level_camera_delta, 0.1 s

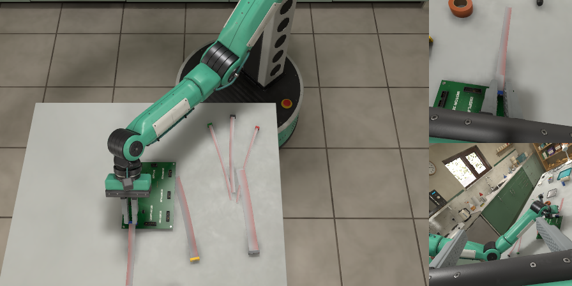R -393 854 952, 63 7 -77, -71 44 -55, 110. L -227 1244 431, -1 75 -66, -100 0 2, 10. Camera 1303, 0 88 47, 100 0 0

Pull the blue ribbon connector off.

R500500500 L500500500500500500526
